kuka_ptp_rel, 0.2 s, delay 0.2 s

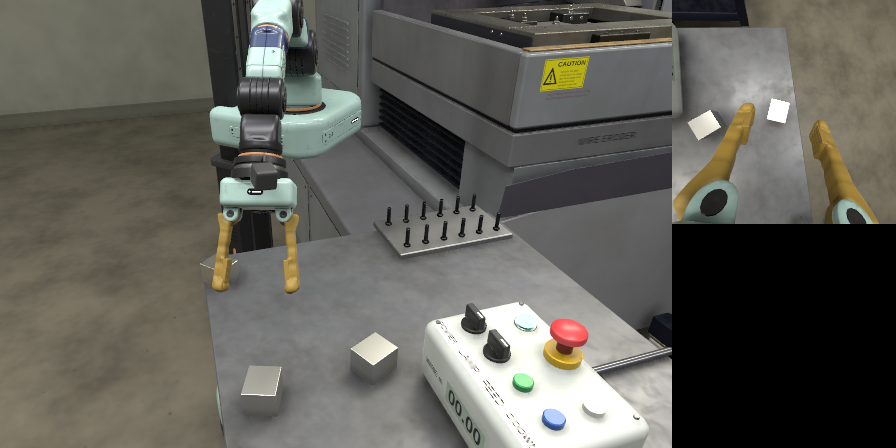R joints 64 57 64 -1 25 3, 283 -458 169, 23 -50 -84, -91 -42 0, 70. Torso joints 733. Camera 602 -849 520, -41 77 -49, 88 47 -1

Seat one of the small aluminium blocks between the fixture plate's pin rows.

PTP_REL {A1 0.00, A2 -0.26, A3 0.17, A4 0.01, A5 0.08, A6 -0.01}
SET_torso({t1 -18.8})
